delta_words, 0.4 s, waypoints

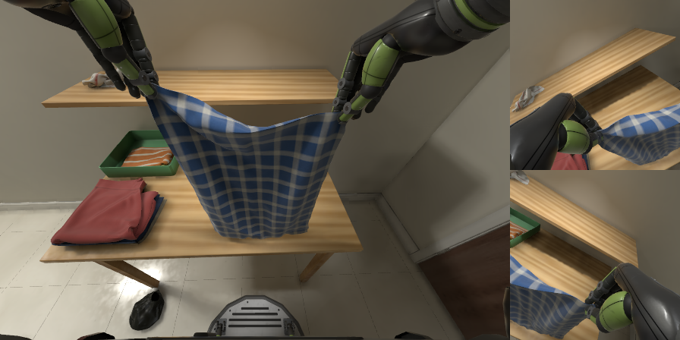R 137 128 255, -18 98 4, -1 -4 100, 0, tips 16 34 124, 22 47 124, 4 45 125, -12 47 122, -28 49 109. L -148 90 252, 22 97 2, 1 2 -100, 0, tips 15 -42 124, 17 -51 126, 4 -45 125, -13 -47 122, -27 -49 110. Base. Head 0 46. Camera 605, 0 72 70, 100 0 0

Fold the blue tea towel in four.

R right 0t502522491i497488494m501494497r500500500l500501500 L right 0 tipaway 0t503476489i502515495m500506498r500499500l500499500 B500500500
